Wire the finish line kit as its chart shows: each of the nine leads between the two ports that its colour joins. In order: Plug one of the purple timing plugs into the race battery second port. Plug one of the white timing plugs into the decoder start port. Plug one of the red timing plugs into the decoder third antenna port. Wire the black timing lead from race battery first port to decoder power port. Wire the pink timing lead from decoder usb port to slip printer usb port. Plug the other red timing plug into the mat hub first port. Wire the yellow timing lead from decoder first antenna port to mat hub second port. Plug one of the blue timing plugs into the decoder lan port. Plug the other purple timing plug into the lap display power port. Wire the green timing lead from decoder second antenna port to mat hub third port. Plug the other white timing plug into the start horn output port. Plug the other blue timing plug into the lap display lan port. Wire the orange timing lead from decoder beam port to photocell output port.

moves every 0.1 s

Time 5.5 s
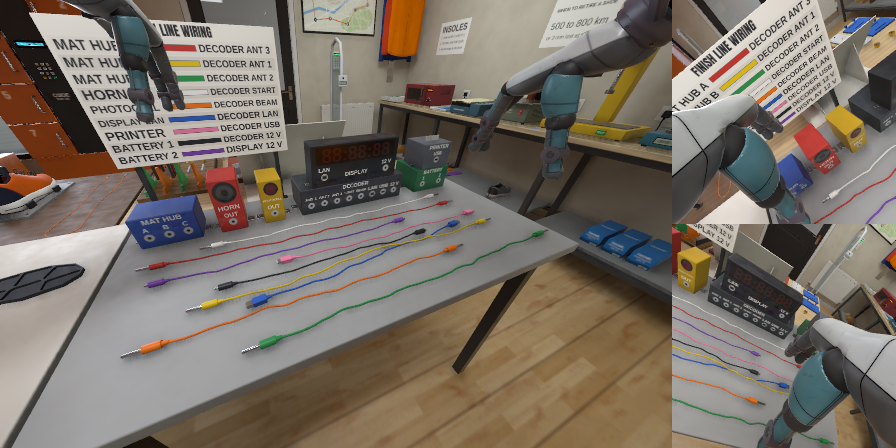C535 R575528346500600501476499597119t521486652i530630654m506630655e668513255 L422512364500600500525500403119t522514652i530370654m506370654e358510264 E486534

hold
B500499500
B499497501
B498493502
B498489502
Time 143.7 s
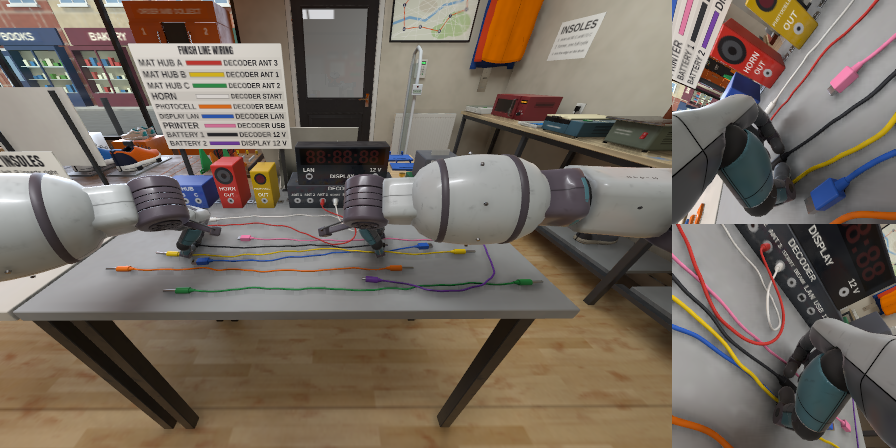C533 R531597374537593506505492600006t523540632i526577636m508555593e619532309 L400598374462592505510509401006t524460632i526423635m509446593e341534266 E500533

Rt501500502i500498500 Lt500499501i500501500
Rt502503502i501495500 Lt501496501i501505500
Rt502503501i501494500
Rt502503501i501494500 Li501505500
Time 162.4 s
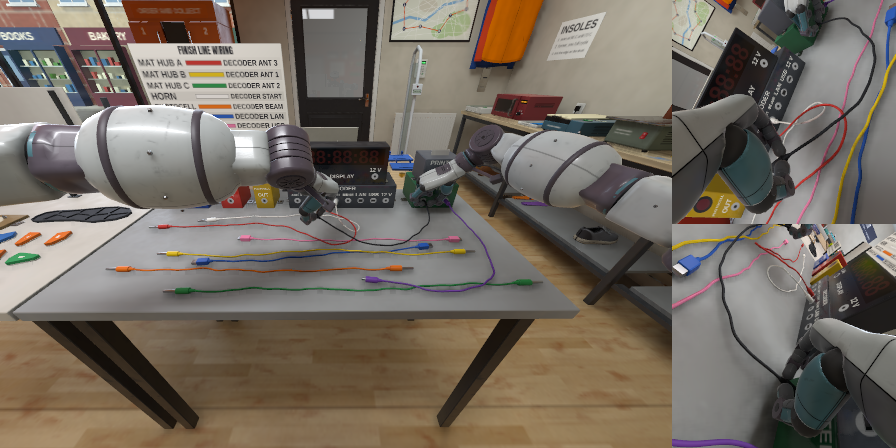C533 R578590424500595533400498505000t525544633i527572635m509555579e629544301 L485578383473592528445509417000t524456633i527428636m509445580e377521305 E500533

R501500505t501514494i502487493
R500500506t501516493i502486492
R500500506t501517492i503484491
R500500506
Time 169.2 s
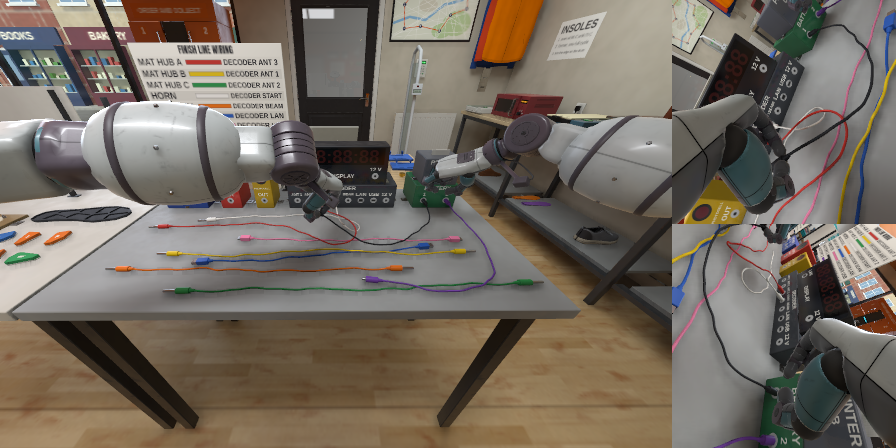C533 R584572410509586550406491533006t524539633i526577635m508555593e652537276 L489576384474592528443509418000t524457633i527428636m509445580e380520307 E500533

R520495465497518504500 L533486513499508500500
R521494466497518504500e512498480 L539485516499510500500e528491515
R522493467497518504500e518495465 L542485517499512500500t501496498i501505497e532490516
R523493469498518504500e517493465 L543484519499513500500t500497499i500504498e533493517
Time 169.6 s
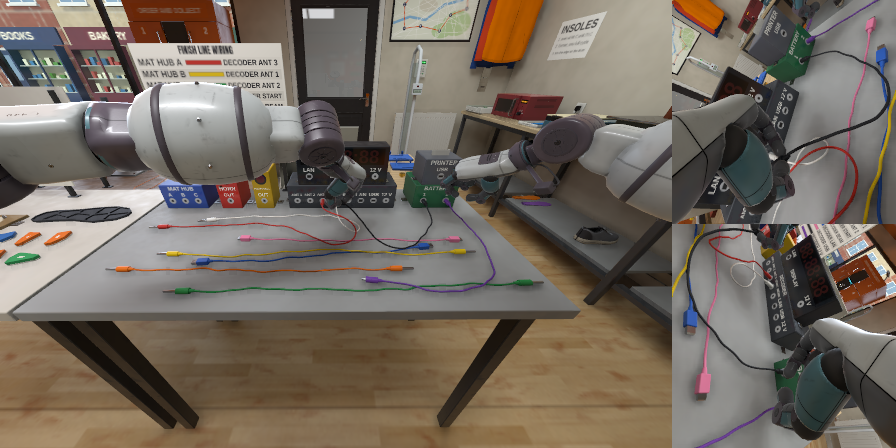C533 R593570395516589543419487557006t524539633i526577636m508555593e661535261 L505570390478593530432507427000t524457633i527428636m509445580e392516313 E500533

R525494469498518503500 L543486519498513500500t501496498i501505497m500499499e532498515
R525493472497518503500 L543487520498515500500t500495498e534501515
R526493474497518503500 L543491521498516500500t500494498i501506497e535503516
R525493475497518503500 L541495522499516499500t501493497i501507496e534507514
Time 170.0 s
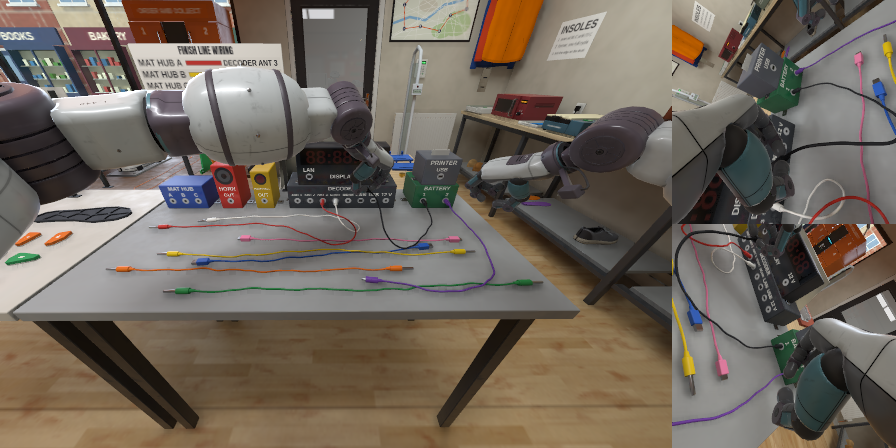C533 R604568382522591535437486576006t524539633i526577636m508555593e666534247 L523565399483594531418504443000t523457633i527428636m509444579e407516320 E500533

R525493475497518503500 L538498522499517499500t501492497i501508496e534510513
R524494476497518503500 L532502521498517500500e533514512
R522492478498518503500 L528504521498517500500e532518511
R520494479497518503500 L523512519498517499500e529522510
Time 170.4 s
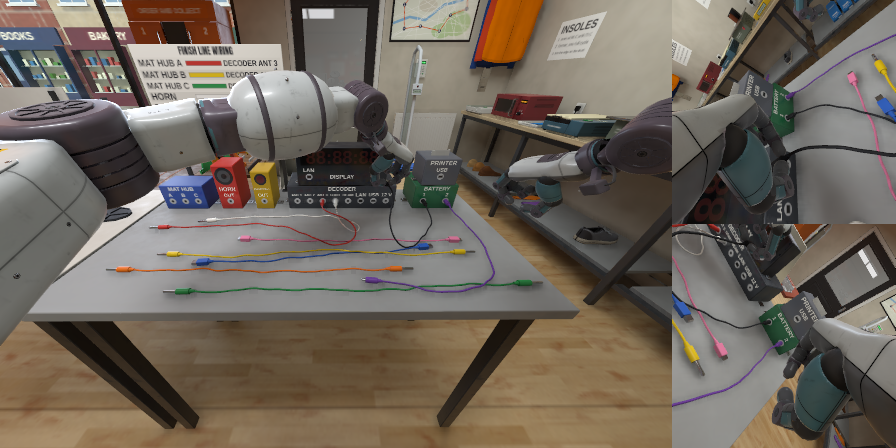C533 R614565372525593526460486591006t524539633i526577636m508555593e669535238 L538565408490595531406502465000t523456633i527428636m509444579e422521325 E500533

R520495480497518503500 L519516519499517499500
R518494482497518503500 L514517519499517500500
R517495481497518503500 L510522516498516500500
R515495483497517503500 L506520514499512500500
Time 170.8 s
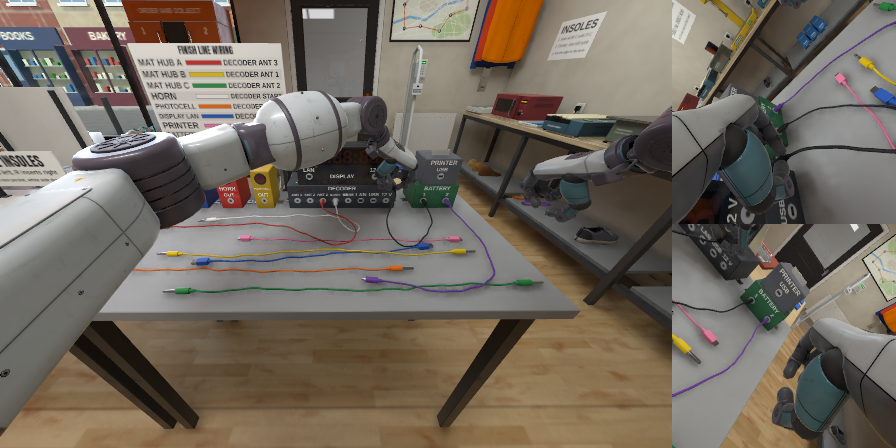C533 R622562363526595516486488598006t524539633i526577636m508555593e670535232 L545573415498596530401502489000t523456633i527428636m509444579e434532328 E500533

R512496486498515502500 L503517510500507500500
R506498492498509501500 L501509505
R501499497499503500500
Lt501495498i501506497
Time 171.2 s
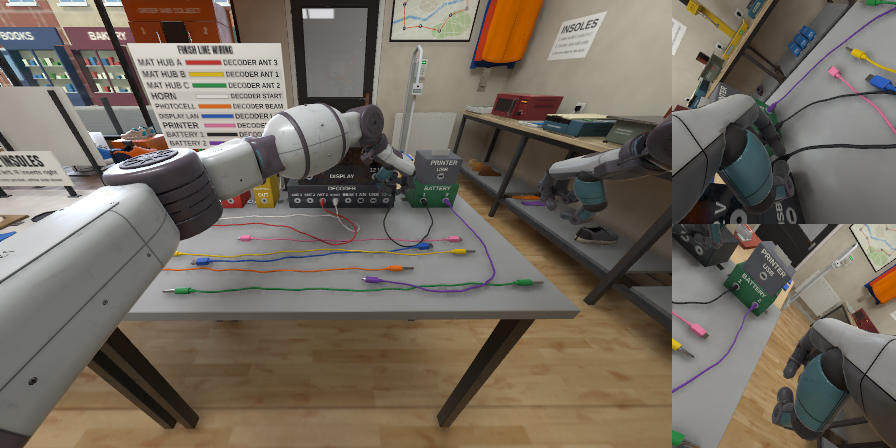C533 R625562359525596510501490599006t524539633i526577636m508555593e670535231 L546577418500596529400502495000t523456633i527428636m509444579e438536329 E500533

Lt501497499i501504498
L500502500
L499509500500501500500m500501501
L498518500
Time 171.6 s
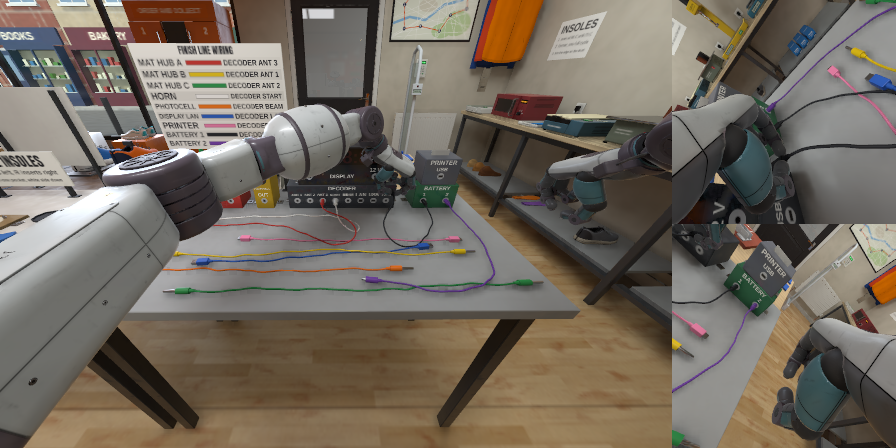C533 R625562359525596510501490599006t524539633i526577636m508555593e670535231 L546579418500596530400501495000t523456633i527428636m509444579e437537329 E500533

L497526502499500500500e500511501
L497529505498500500500
L498523509
L499515511499500500500
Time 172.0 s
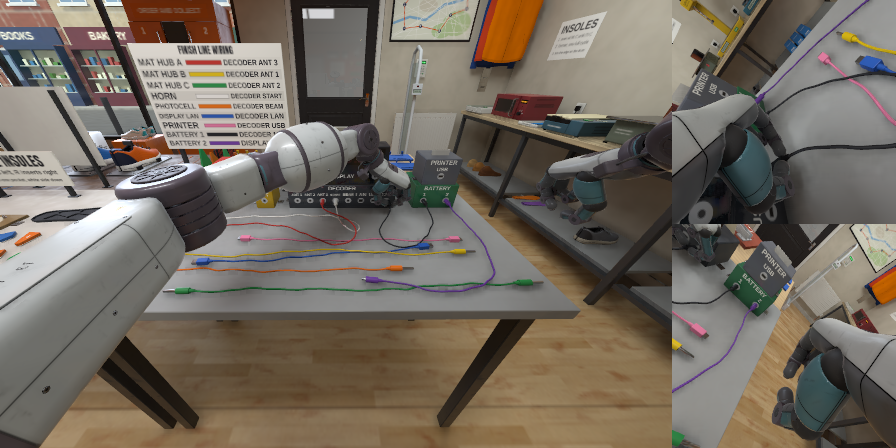C533 R625562359525596510500490599006t524539633i526577636m508555593e670535231 L545590420500596528400501496000t524456633i527428636m509445579e439543329 E500533

L499506508
hold
hold
hold
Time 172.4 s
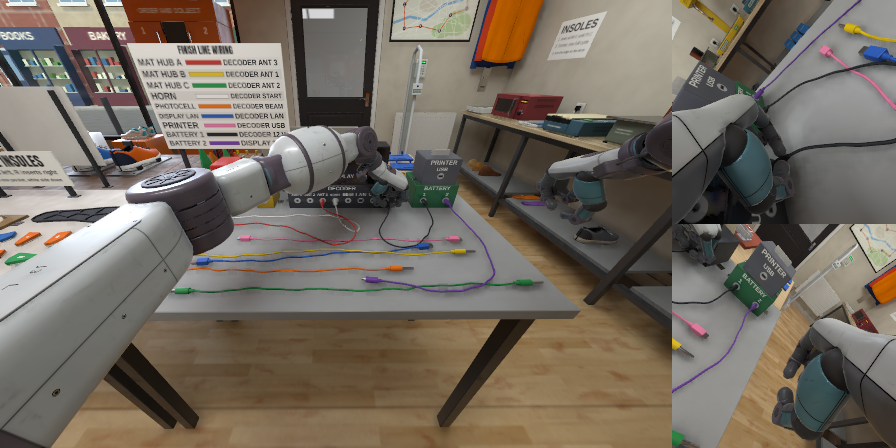C533 R625562359525596510500490599006t524539633i526577636m508555593e670535231 L544591422500596527400501496000t524456633i527428636m509445579e441544329 E500533

L501501501t501496498i501505497
L501501502t501493497i501508496
L501501504499499500500t501492497
L500500505
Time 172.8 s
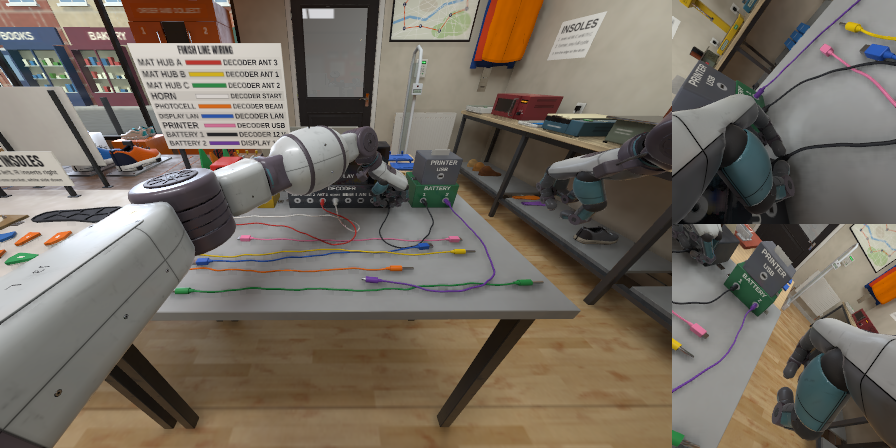C533 R625562359525596510500490599006t524539633i526577636m508555593e670535231 L545591423500596527400501495000t523456633i527428636m509445579e442544329 E500533

L500500504t502492497m500499499
L500500504
L500500504
L500499504t501491496i502509495
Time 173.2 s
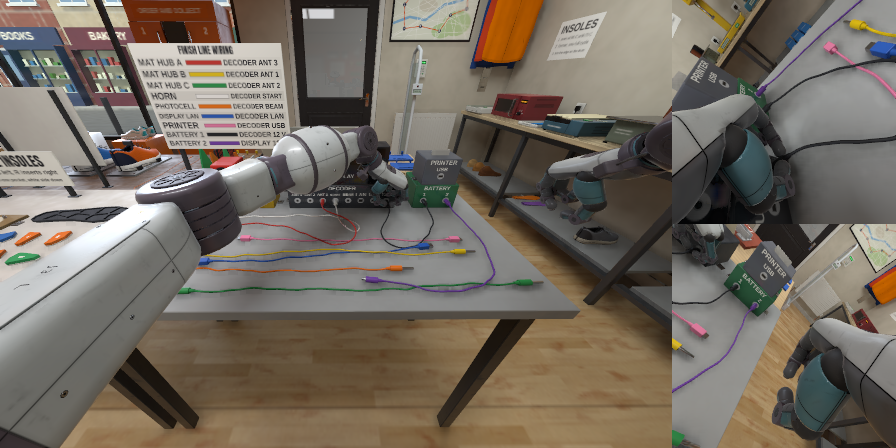C533 R625562359525596510500490599006t524539633i526577636m508555593e670535231 L545591424500596526400501495000t524456633i527429636m509444579e444544329 E500533

L500500504t501489495i502511494
L500500505t501487494i502512493
L499500505t501485493i503514492
L499500505t501484492i503515491
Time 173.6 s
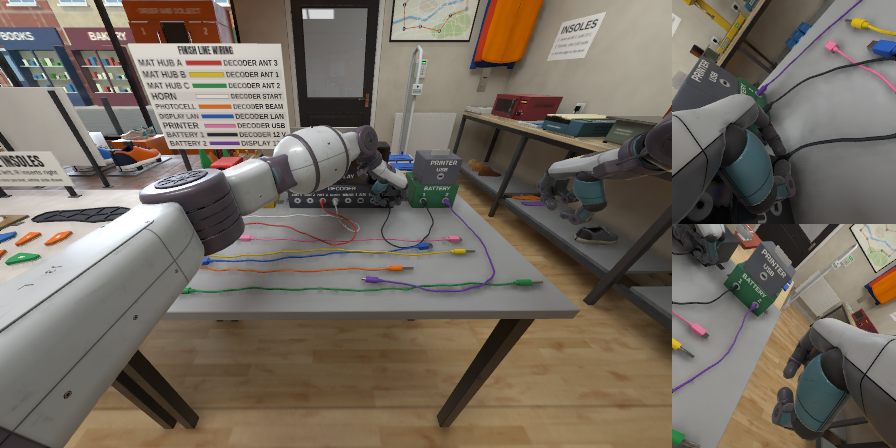C533 R625561359525596510500490599006t524539633i526577636m508555593e670535231 L545591425500596526400501495000t525456633i527429636m509444579e445544329 E500533

L499500505t501482491i503517490
Li503517490
hold
hold
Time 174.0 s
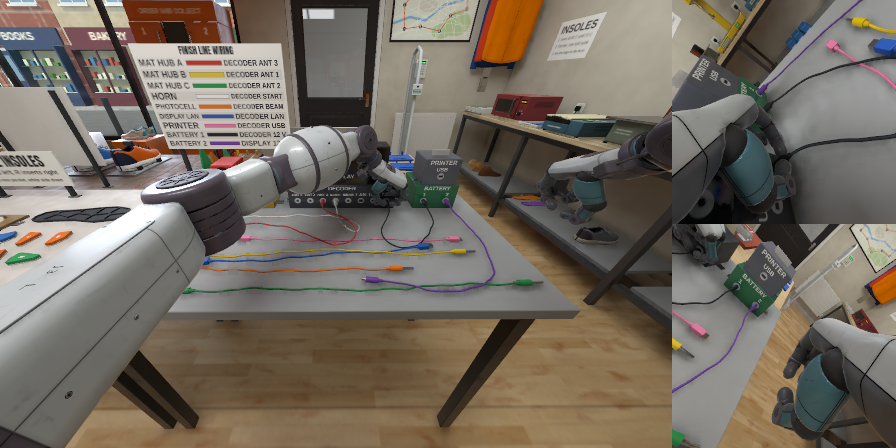C533 R625561359525596510500490599006t524539633i526577636m508555593e670535231 L545591426500596526400501495000t525456633i528429636m509444579e446544329 E500533

hold
hold
Lt501489494i502510494
L498499503t500498499i500502499
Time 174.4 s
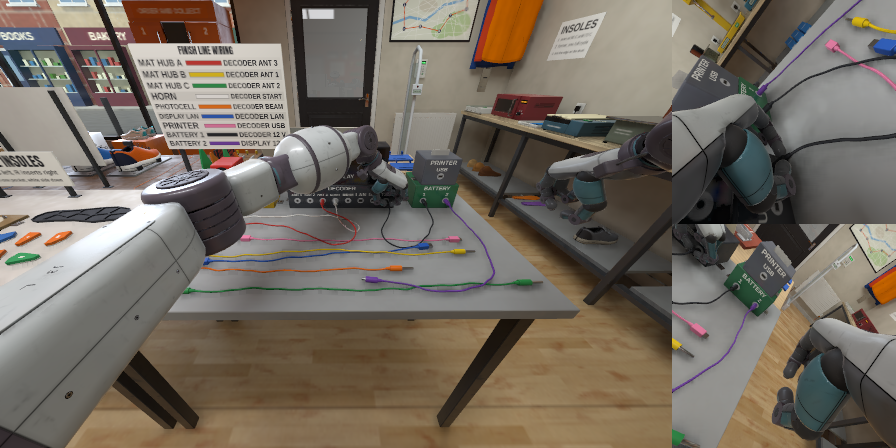C533 R625561359525596510500490599006t524539633i526577636m508555593e670535231 L545591426500596526400501495000t525456634i527429636m509444579e446544329 E500533

L498499502t500501500i500499500
L499500501
L499500500t500501500i500499500
L500500498t500502500i500499500
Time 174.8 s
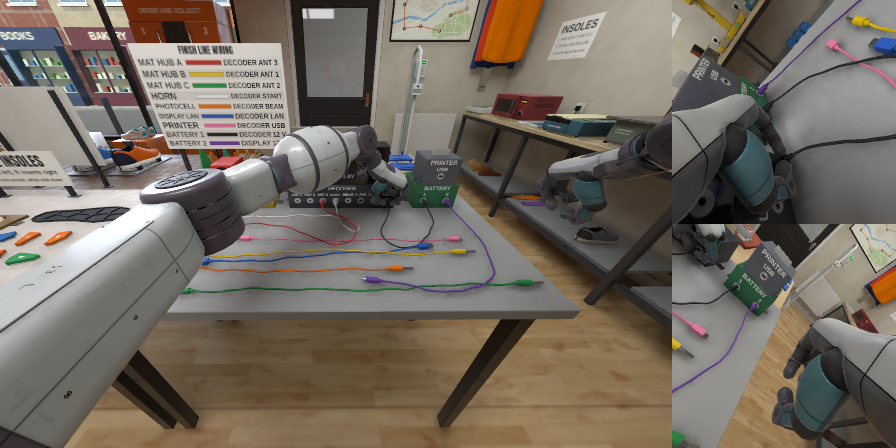C533 R625562359525596510500490599006t524539633i526577636m508555593e670535231 L545591425500596527400501495002t525458634i527428636m509444579e445544329 E500533

L499502494501498500500t500505500i500496500
L499504490502496499500t500504500e479497499
L499504490503494499500t499501500i499496500m500501506e478496499
L499501493503494499500m500502509e483497499
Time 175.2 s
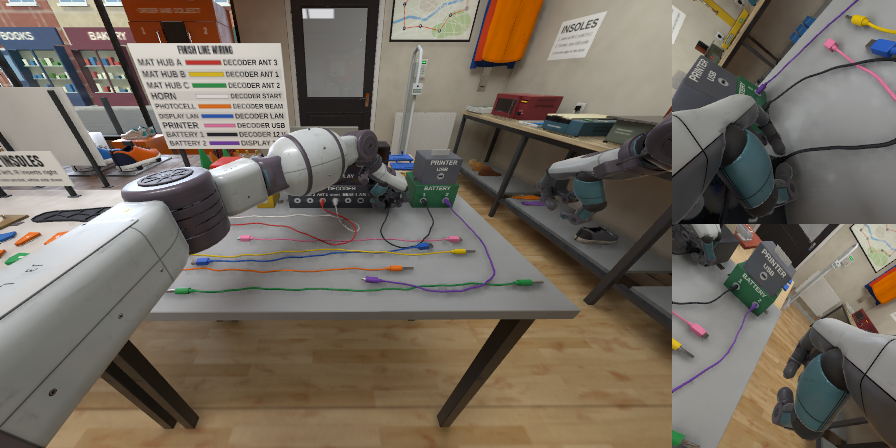C533 R625562359525596510500490599006t524539633i526577636m508555593e670535231 L544592423499596529401502489007t525461634i527424636m509444580e439543329 E500533

L500501496i499499500m500502509e491499499
Lm500500507
Lm500500505
hold
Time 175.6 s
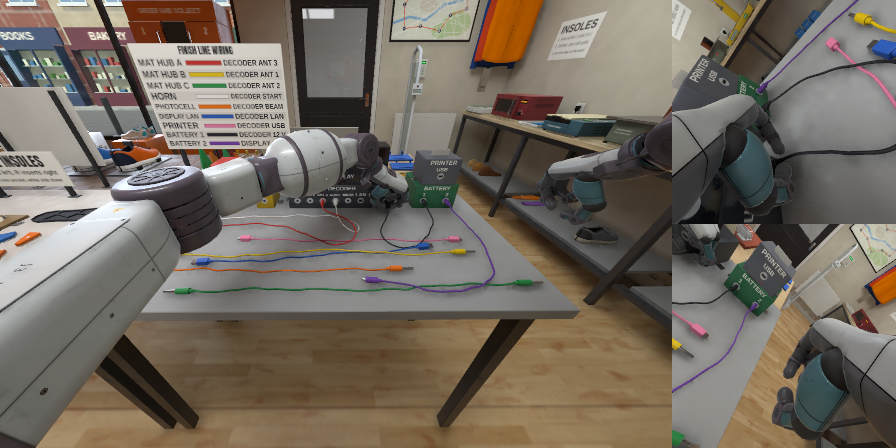C533 R625562359525596510500490599006t524539633i526577636m508555593e670535231 L544593422499595531401503487006t524461634i526423636m509446591e436543329 E500533

Lt500498500i501503500m500500502
L500500501500500499500t500495500i501506500
L500501501
L499501501t500496500i501506500
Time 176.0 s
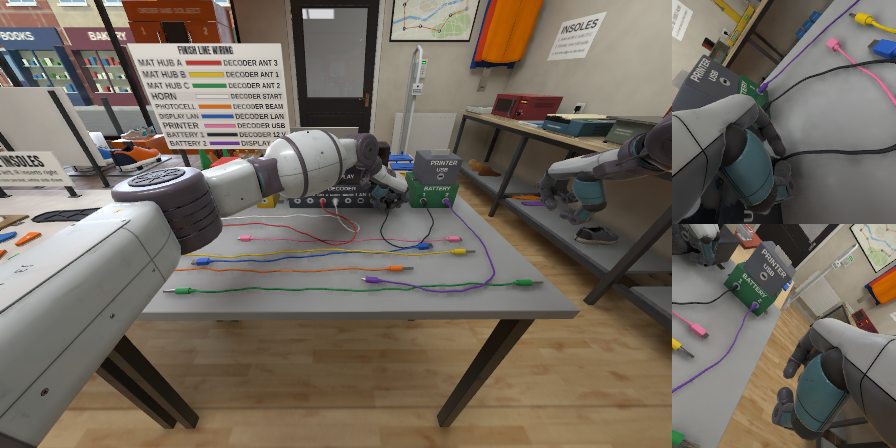C533 R625562359525596510500490599006t524539633i526577636m508555593e670535231 L544593422499595530401504487000t525457634i527428636m509446592e436543329 E500533

Lt500497500i501506500
Lt499497500i500506500
Lt500501499i500501499
L500499501t501493496i502508495m500500498
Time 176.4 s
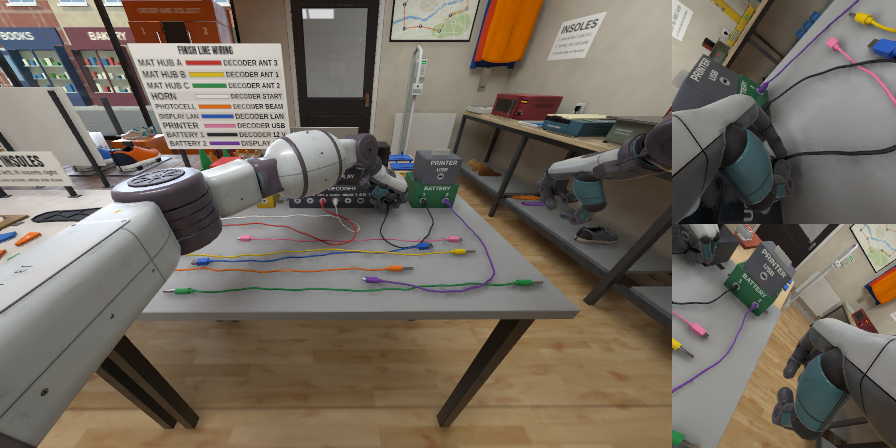C533 R625562359525596510500490599006t524539633i526577636m508555593e670535231 L544593422499595530401504487000t524455634i527432637m509446593e436543329 E500533

L500498501t502485492i503514491m500501496
L500499502t502481490i503518489
L500500503t502482491m500500496
L500500506m500500496
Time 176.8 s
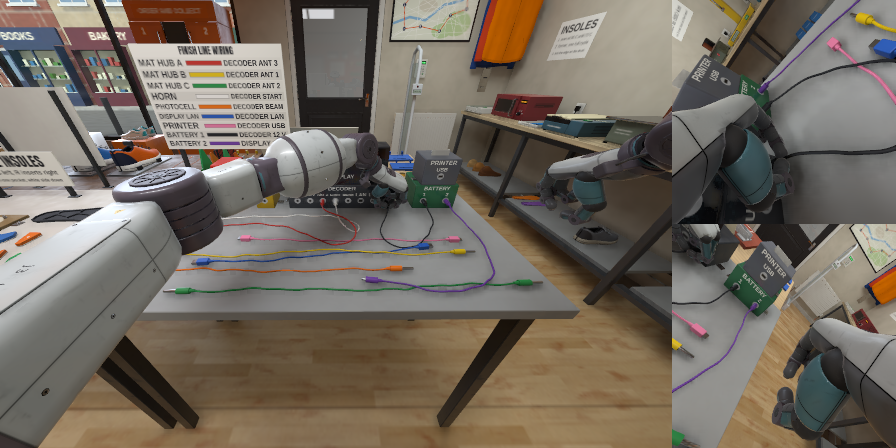C533 R625562359525596510500490599006t524539633i526577636m508555593e670535231 L544592423500595531401504487000t524454633i528434635m509446588e437543329 E500533

L500500508m500500496
L499501510m500500496
L499501511m500500496
L499501509
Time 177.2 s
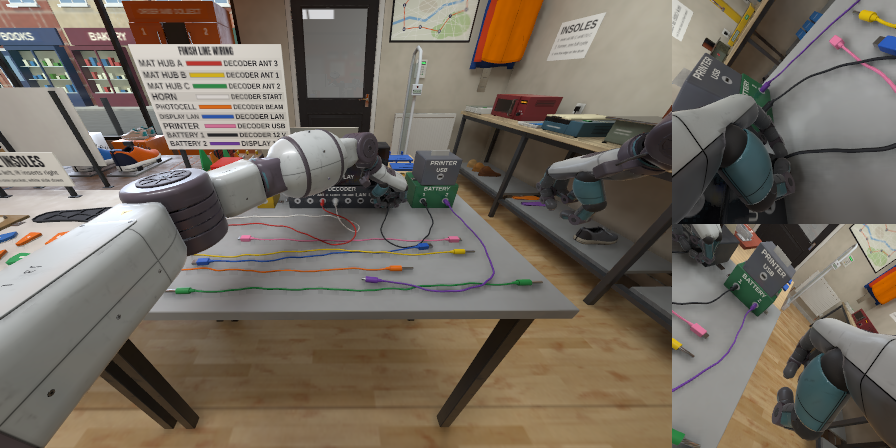C533 R625562359525596510500490599006t524539633i526577636m508555593e670535231 L545592424500595530401504487000t525454633i529434635m509446583e439544329 E500533

Lm500499497
hold
hold
L497501505m500499498
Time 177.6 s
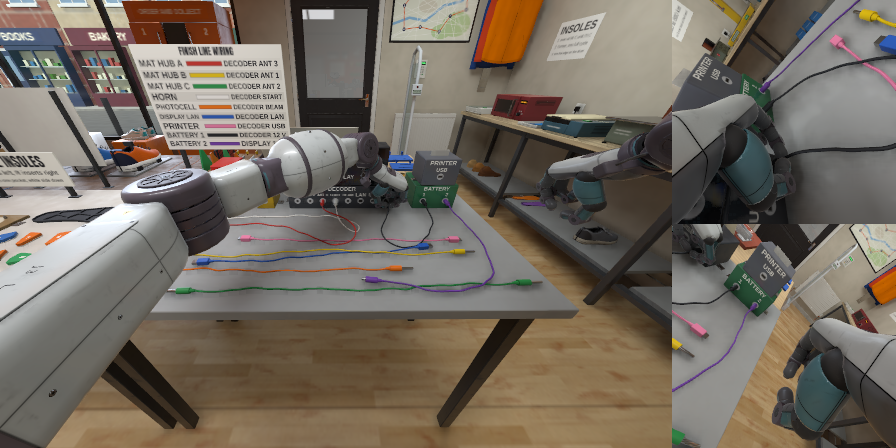C533 R625561359525596510500490599006t524539633i526577636m508555593e670535231 L545592424500595531401504487000t526454633i529434635m509445580e439544329 E500533

L497501503
L497501503
hold
hold
L498500502t501485492i502514491m500500501
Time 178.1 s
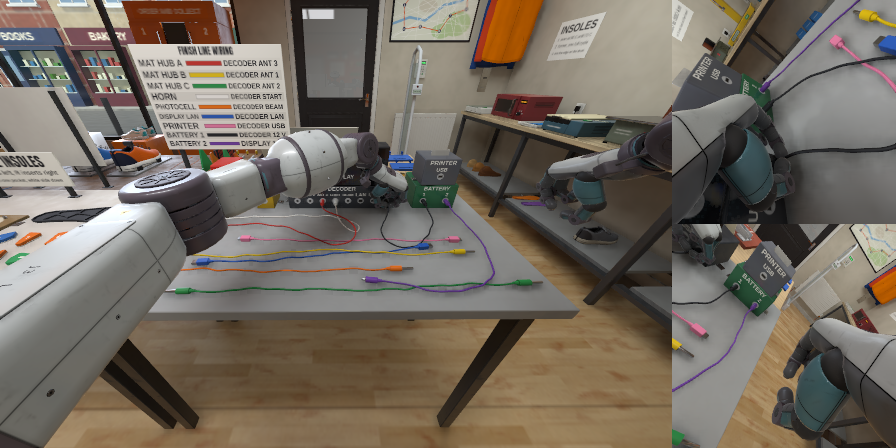C533 R625562359525596510500490599006t524539633i526577636m508555593e670535231 L545592424499595531401504487000t525454633i529434635m509444578e438544329 E500533

L498500501t500492496i501505496m500501506
L498500501t499501500i499495500m500502510
L499499500t499505500i498492500m500500507
L499494499t499506501i498492501m499499508
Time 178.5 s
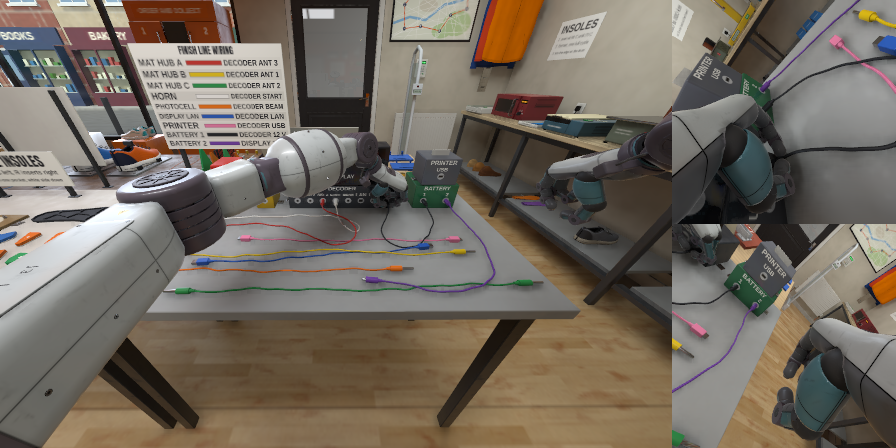C533 R625562359525596510500490599006t524539633i526577636m508555593e670535231 L544592424499595531401504487000t524456633i527427635m509446587e438544329 E500533

L500489499t499502501i498496501m499500506
L500484499502500500500t500503500i499497500e496489500
L500480499505500500500t500503500i500498500e491486499
L499478498509499500500e484485498
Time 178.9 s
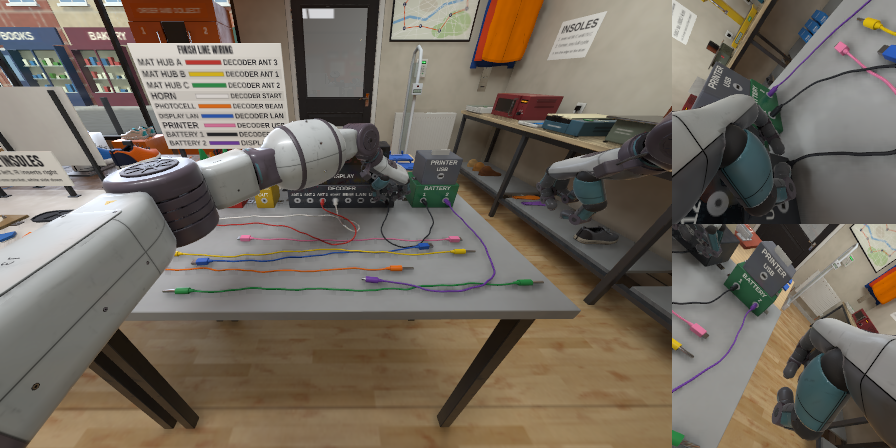C533 R625562359525596510500490599006t524539633i526577636m508555593e670535231 L544584423499593535401504487006t524460633i526423636m508446593e436540329 E500533

L500477496511499500500i500499500e481484497
L499479494513499500500e479484497
L500480493513500500500e480484496
L500488495508500500500
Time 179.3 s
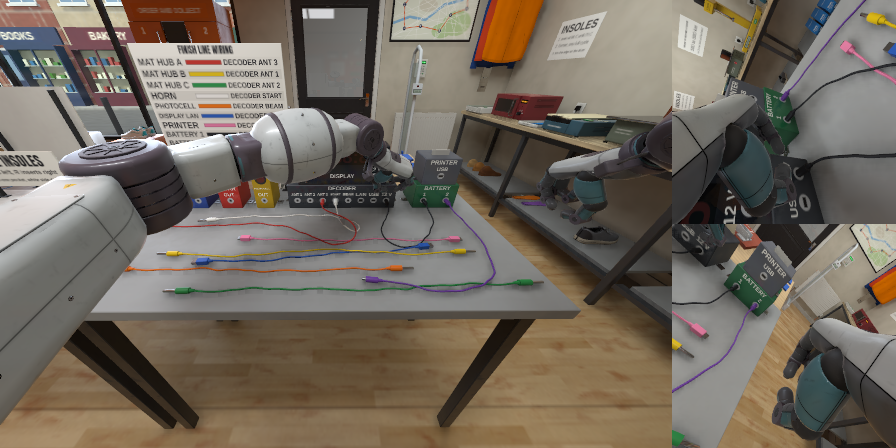C533 R625561359525596510500490599006t524539633i526577636m508555593e670535231 L544575422499586552401507487007t524461633i526423636m508446593e428533327 E500533

L500495498503500499500
hold
hold
hold
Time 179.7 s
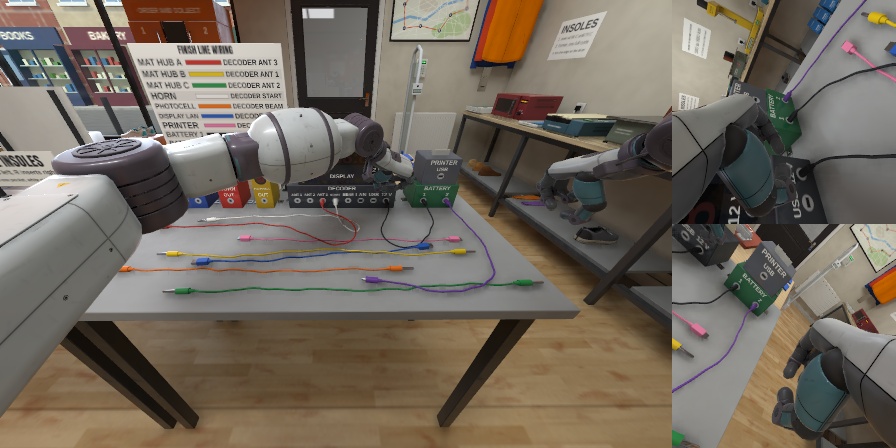C533 R625562359525596510500490599006t524539633i526577636m508555593e670535231 L544575421499585552401508486007t524461633i526423636m508446593e426532327 E500533

hold
R498501501t500498500i500502500 L492498492t500501500i500499500
R495503504 L483497484
R491504505 L472496477500496500500
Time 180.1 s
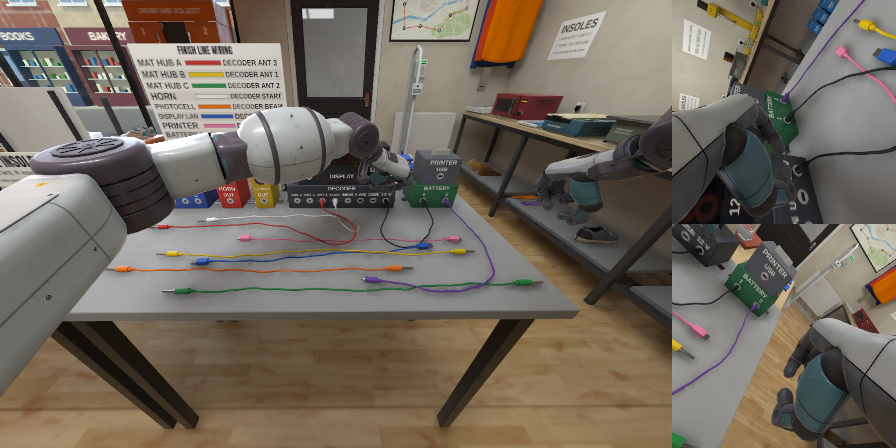C533 R624563360525596510500490599008t524538633i526578636m508555593e670535232 L539575417499585553401508486008t524462633i526422636m508446593e421532326 E500533

R489504505500501499500 L466496473499492499500
R489506506 L461495472499487499500e457485485
R488507507500501498500 L459494473498484499500e460484484
R486507509499501498500 L456495475498482498500
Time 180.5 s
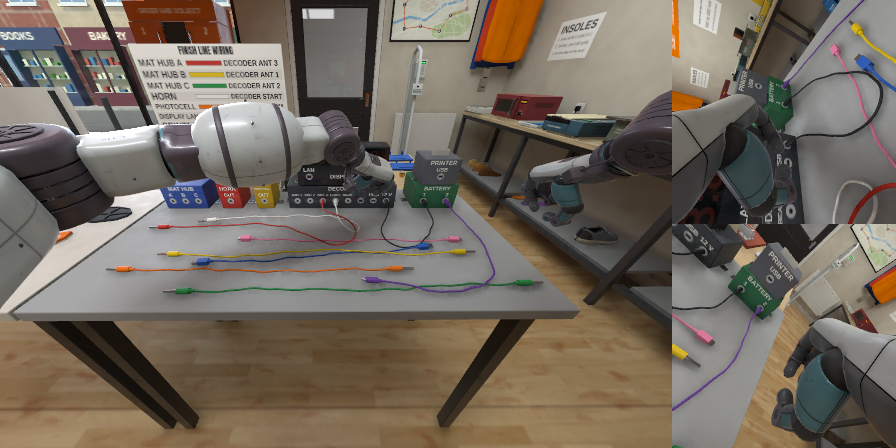C533 R619565363527596509502490599009t524537633i526579636m508555593e669535237 L522573406491586551406509467008t524462633i526422636m508446593e404527320 E500533

R484506510499501498500 L454496477498481498500
R482506511500501498500 L451498480498481499500e464497482
R480506511500501498500 L450497482498481499500e468494482
R480506511500501498500 L450498485498482499500e468497481
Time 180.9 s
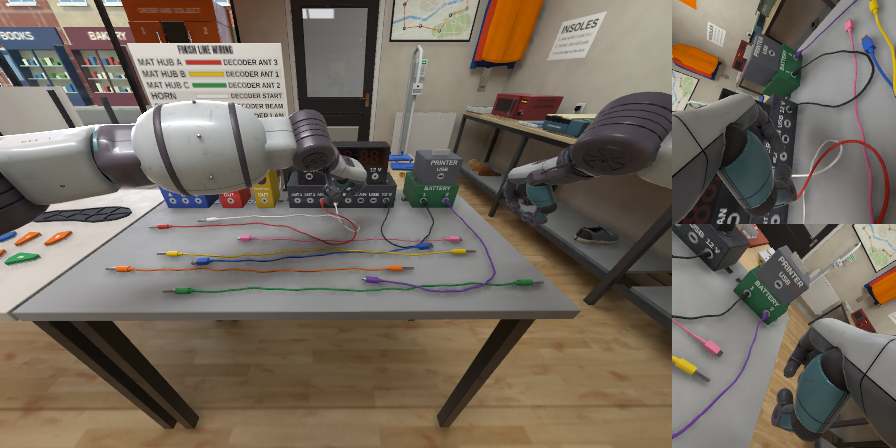C533 R611567367529595508503491600009t524537633i526579636m508555593e667534246 L501571397480587545419511443008t524462633i526422636m508446593e388525313 E500533

R481506511500501498500 L449498488498482499500e470499481
R480507512500501498500e491494523 L447499490498482499500e471498480
R480507512499501498500 L447499492498482499500e471498479
R481507511499502498500 L447501493498482499500e474500480
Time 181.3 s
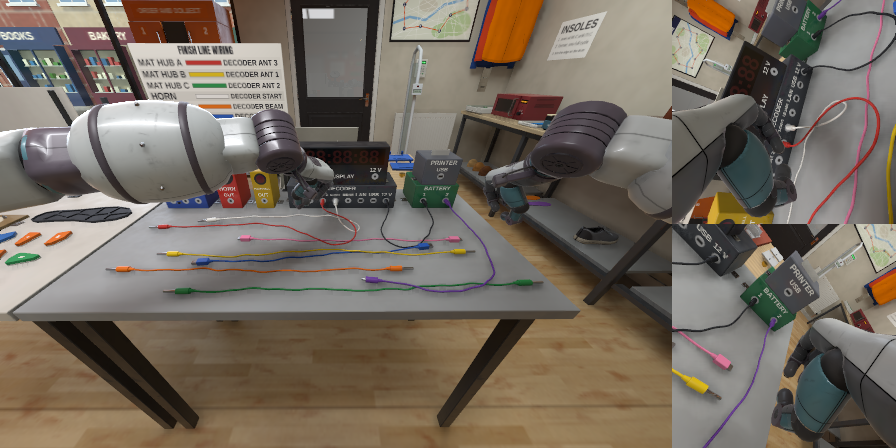C533 R603570372532594507504491600009t524537633i526579636m508555593e663532256 L479571392473589537436512424008t524462633i526422636m508446593e375525304 E500533

R482509511500502498500 L447503493498481499500e475502480
R483512510500501498500 L449504493498481499500e479502482
R484513509500501498500 L450505493498481499500e480502482
R486514508 L453508492498481499500e483503484
